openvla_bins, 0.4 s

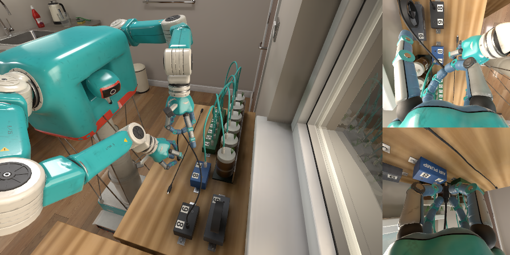R -58 111 714, 57 39 72, 19 -92 35, 22, tips 0 -19 120, 16 0 119, 0 16 119, -17 0 119. L -32 18 596, 1 89 45, -87 22 -43, 0, tips 0 6 111, 78 0 121, 0 -7 111, -83 0 119. Base. Camera 672, -4 -75 -66

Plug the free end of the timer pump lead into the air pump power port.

133 127 131 128 128 128 82 128 121 131 138 128 133 128 138 133 119 128 132 128 128 128 128 128 128 0 128 128 128 128 128 128 128 128 128 128 128 128 128 128 128
